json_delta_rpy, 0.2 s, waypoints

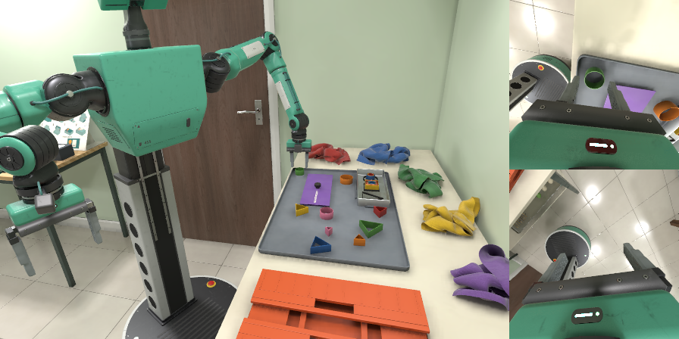R 382 -409 281, 0 0 -100, 0 -100 0, 110. L 173 632 52, 0 -1 -100, 88 47 0, 55. Base. Camera 1008 -503 640, -65 65 -39, 73 68 -7

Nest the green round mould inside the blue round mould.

{"right": {"position": {"x": -0.1, "y": 0.1, "z": 0.0}}, "left": {"position": {"x": -0.1, "y": 0.0, "z": -9.0}}, "base": {"forward": 0.0, "left": -0.1, "turn_left": 0.0}}
